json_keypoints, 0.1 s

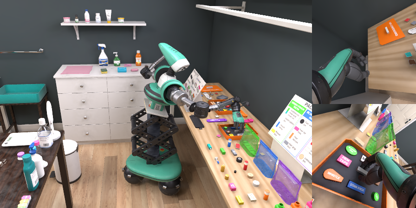R 551 -438 31, 0 0 -100, 1 -100 0, 20, tips 14 27 125, 24 62 126, 6 62 126, -10 40 66, -21 39 60. L 298 565 205, 1 0 -100, -92 -39 -1, 22, tips 15 -29 125, 24 -65 126, 7 -66 125, -10 -40 66, -21 -39 59. Base. Camera -271 -1919 953, 12 90 -42, 99 -13 2
{"right": {"points": [551.1, -437.8, 151.4, 550.6, -418.1, 31.4, 551.1, -457.7, 31.4], "thumb": [14.4, 27.2, 125.2], "index": [24.2, 61.8, 125.6], "middle": [6.2, 61.9, 125.9], "ring": [-9.8, 40.1, 66.0], "little": [-21.2, 38.7, 60.0]}, "left": {"points": [297.2, 565.0, 325.2, 278.8, 556.6, 205.1, 317.5, 572.8, 205.4], "thumb": [14.8, -28.6, 124.7], "index": [23.6, -65.5, 125.6], "middle": [6.6, -65.6, 125.4], "ring": [-9.7, -39.9, 65.5], "little": [-21.4, -39.2, 59.2]}, "base": [0.0, 0.0, 0.000]}

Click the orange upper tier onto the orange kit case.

{"right": {"points": [551.2, -438.6, 148.6, 550.4, -429.1, 28.6, 550.7, -449.1, 28.7], "thumb": [18.4, 58.2, 113.2], "index": [22.2, 50.8, 120.6], "middle": [5.2, 50.9, 118.9], "ring": [-9.8, 40.1, 64.0], "little": [-21.2, 38.7, 58.0]}, "left": {"points": [297.8, 564.2, 325.6, 279.2, 555.9, 205.5, 318.2, 572.2, 205.8], "thumb": [14.9, -29.0, 124.8], "index": [23.6, -65.5, 125.5], "ring": [-9.7, -40.0, 65.7], "little": [-20.8, -39.0, 58.4]}}
